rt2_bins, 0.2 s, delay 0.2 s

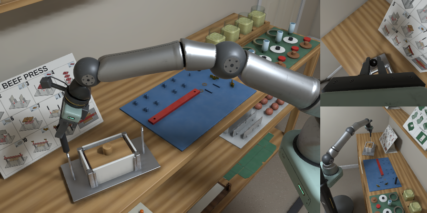R 851 -39 242, 50 1 -87, 3 -100 1, 19. Base. Camera 624 676 892, -7 -77 -63, -99 10 -1

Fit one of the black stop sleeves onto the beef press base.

0 129 128 119 130 130 128 252 128 128 128
